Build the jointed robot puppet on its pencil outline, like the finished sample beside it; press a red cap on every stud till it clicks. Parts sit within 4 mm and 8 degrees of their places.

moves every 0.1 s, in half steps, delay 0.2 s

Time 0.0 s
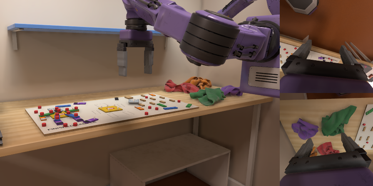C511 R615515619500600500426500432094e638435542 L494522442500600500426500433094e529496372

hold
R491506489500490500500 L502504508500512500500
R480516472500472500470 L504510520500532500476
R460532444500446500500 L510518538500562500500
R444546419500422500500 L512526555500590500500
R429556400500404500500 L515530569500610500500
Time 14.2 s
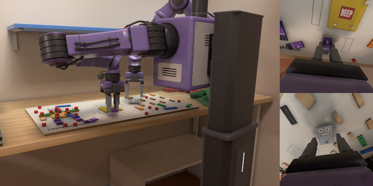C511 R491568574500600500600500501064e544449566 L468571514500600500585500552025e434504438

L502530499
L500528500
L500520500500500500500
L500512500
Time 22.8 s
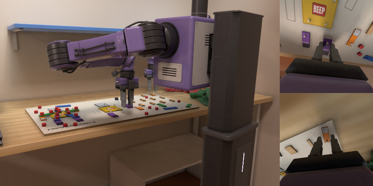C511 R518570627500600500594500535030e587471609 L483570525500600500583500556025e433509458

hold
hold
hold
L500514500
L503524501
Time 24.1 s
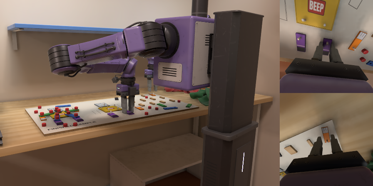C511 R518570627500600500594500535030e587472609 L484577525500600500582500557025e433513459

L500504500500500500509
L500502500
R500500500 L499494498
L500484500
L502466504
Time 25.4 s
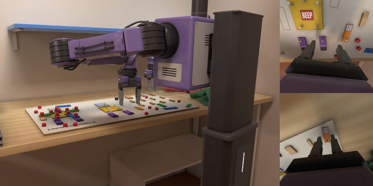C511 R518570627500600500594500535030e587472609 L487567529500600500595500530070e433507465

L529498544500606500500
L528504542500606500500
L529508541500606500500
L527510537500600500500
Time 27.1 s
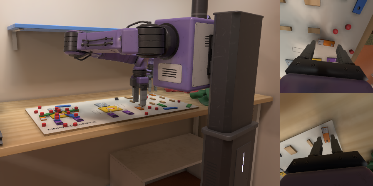C511 R518570627500600500594500535030e587472609 L497570545500600500545500411070e438500487

L502532499
L500522500
L500512500
hold
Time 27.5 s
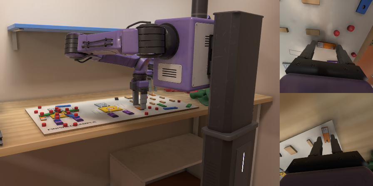C511 R518570627500600500594500535030e587472609 L497575545500600500545500411070e438502488

L500502500500500500460
L500502500500500500460
L500502500500498500460
L500502500500498500490
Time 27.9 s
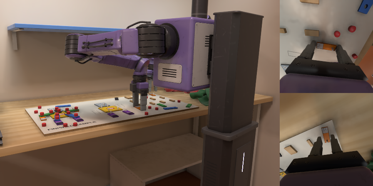C511 R518570627500600500594500535030e587472609 L497577545500600500545500411065e438503488

L500500500500500500490
L500492500500500500490
L499482498
L496464497
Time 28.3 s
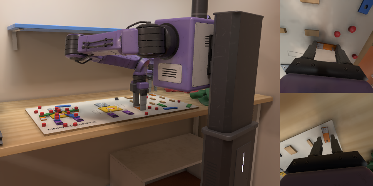C511 R518570627500600500594500535030e587472609 L498577545500600500546500411061e438503488

L494452497500498500500
L486454496500482500500
L480464493500462500500
L465474487500432500500
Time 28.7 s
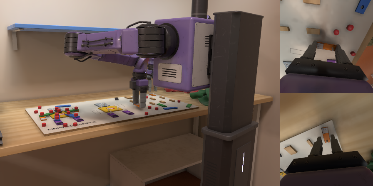C511 R518570627500600500594500535030e587472609 L497572545500600500546500411061e438500487

L454478482500408500500e481510449
L445484478500394500500e480518438
L439492476500388500500e483524436
L436496476498386501500
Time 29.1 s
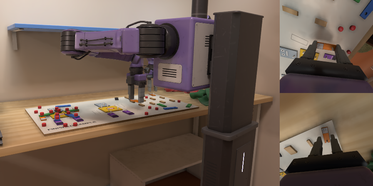C511 R518570627500600500594500535030e588472609 L492567543500600500572500430061e436499482

L436500476498386501500
L437500477498386501500
L437500477500386500500
L436500476500386500500
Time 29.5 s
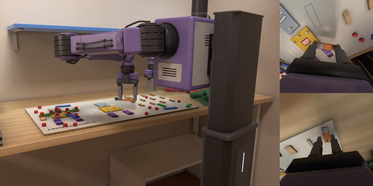C511 R518570627500600500594500535030e587472609 L482566539500600500599500488061e433503471

L435500477501386502500e499516444
L436502476498386501500e501518447
L437500477498386501500e501520444
L436500476498386501500e502514446
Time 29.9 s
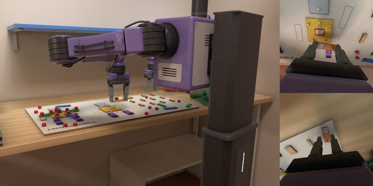C511 R518570627500600500594500535030e587472609 L472566535500600500586500551061e432505461

L436500476500386500500
L436504476500386500500
L437506477500386500500
L443514479498392501500
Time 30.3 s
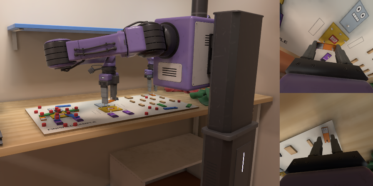C511 R518570627500600500594500535030e587472609 L461566531500600500537500593061e432508452

L451518481498404501500
L463518486498424501500
L475516491501446502500
L485516494501470502500
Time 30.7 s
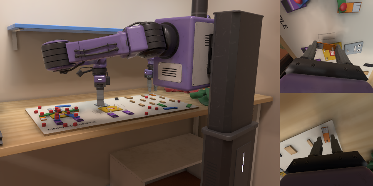C511 R518570627500600500594500535030e587472609 L451567527501600500476500597061e433509446

L494516497
L497514499500496500500
hold
hold
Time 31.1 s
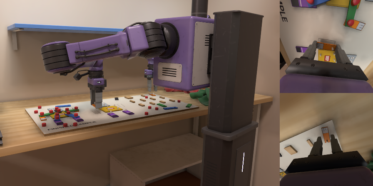C511 R518570627500600500594500535030e587472609 L448570526500600500454500589061e434510444

hold
hold
L500512500
L500524500
L500530500
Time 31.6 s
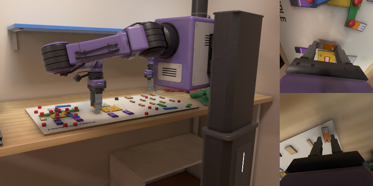C511 R518570627500600500594500535030e587472609 L448571526500600500453500588061e434510444

L500528500
L500520500
L500512500
hold
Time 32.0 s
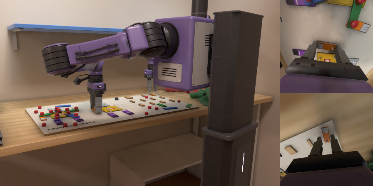C511 R518570627500600500594500535030e587472609 L448575526500600500453500588061e434512444

hold
R499516503 L500502500500500500510
R497530504 L500502500500500500509
R499538503
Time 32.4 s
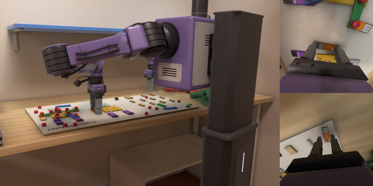C511 R518570627500600500594500535030e587472609 L448577526500600500453500588061e434512444

R498532501
R500522500 L500494500
L500484500
L496466502e499494498
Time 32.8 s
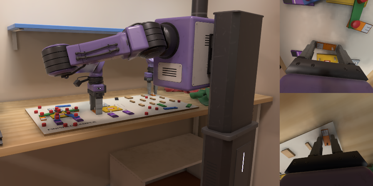C511 R518575628500600500593500535030e585474610 L448577526500600500453500588071e434512444

R500502500500500500470e504508503 L491450505
L479448512500502500500
L463454520500502500460
L435468536500504500500
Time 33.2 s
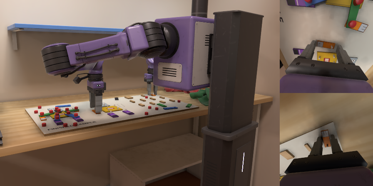C511 R517577628500600500594500535022e585475610 L447572527500600500453500588070e434511444

L409480550
L390490558500504500500
L383496562500504500500
R501494502 L382500563500506500500
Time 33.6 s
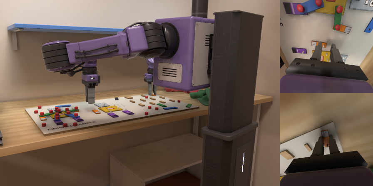C511 R517577628500600500594500535021e585476610 L438566531500600500455500589030e433509448

R500484500 L382500563
R499464498 L387504560501504502500
R495450491 L399510553502504504500
R486446478 L424514540
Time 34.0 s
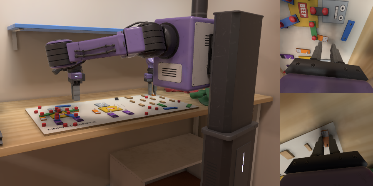C511 R517576628500600500594500535021e586475610 L419566542501600499457501590030e432508459

R475454459 L446516527
R454468429500498500500 L469518515501502502500
R435482403 L485520506
R423492385e426482477 L495518503
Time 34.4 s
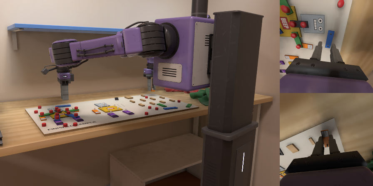C511 R516568625500600500594500535021e586471609 L405567549501600500459500591030e433507470

R418496376500498500500
R418498376
R420500375498498501500
R420500375498498501500
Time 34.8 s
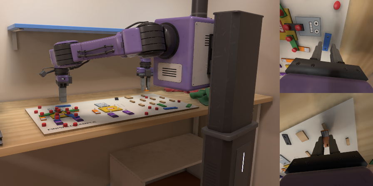C511 R504566608500600501593500536021e576467605 L403570550500600500459500591030e434508472

R417500374498496501500e409502452
R417500374e411506446
R419502378e414512443
R426508386e419514440
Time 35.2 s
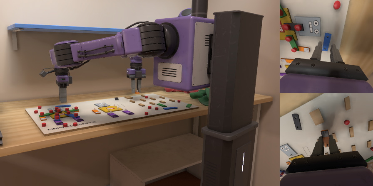C511 R491566587500600500593500538021e560465597 L403570550500600500459500591030e434508472

R432514398500498500500e427520442
R449518421e443522454
R465522444
R482522471
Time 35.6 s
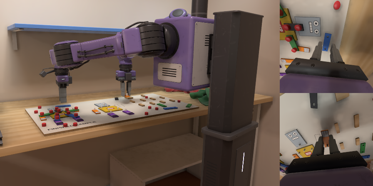C511 R478567568500600500592500539021e547467587 L403570550500600500459500591030e434508472

R491520487
R498514496
R500508500
R501504502
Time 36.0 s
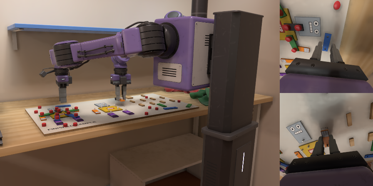C511 R473570561500600500592500539021e541471583 L403570550500600500459500591030e434508472

hold
hold
hold
R500512500
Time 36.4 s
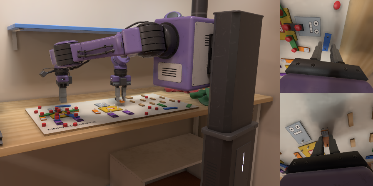C511 R473571561500600500592500539021e541471583 L403570550500600500459500591030e434508472

R501524497
R501530497
R501526497
R500518500
R500512500
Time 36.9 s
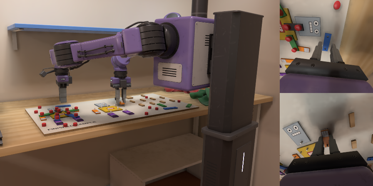C511 R473574560500600500592500539021e540473583 L403570550500600500459500591030e434508472

hold
hold
hold
R502504499500500500510 L500516500
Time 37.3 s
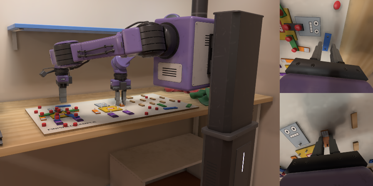C511 R473577560500600500592500539021e539474582 L403570550500600500459500591030e434508472

R502504499500500500509 L500530500e504518503
L500538500e505522502
R500502500 L498534501e506524503
R500494500 L498522501e504514503
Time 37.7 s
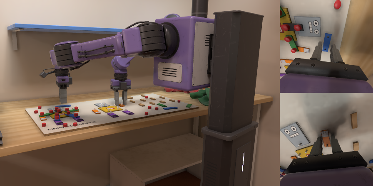C511 R473577560500600500592500539030e539474582 L403572550500600500459500591030e434509472

R502484499
R504466500 L500504500
R511452499 L502502499500498500470
R525446500500498500500
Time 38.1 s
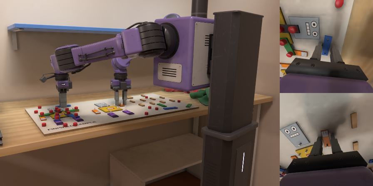C511 R473576560500600500592500539030e539474583 L403577550500600500459500591030e435512473

R546454500500496500500
R578468501500494500500
R608480502500492500500e569448535
R631490501499492498500
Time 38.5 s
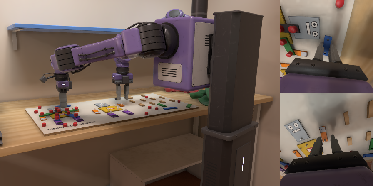C511 R477568560500600500592500540030e543467584 L403577550500600500458500591021e435512473

R640496501499490498500 L500500500
R643500499499490498500 L500492500
R641502500499490498500 L500482500
R634506499499492498500 L504464500
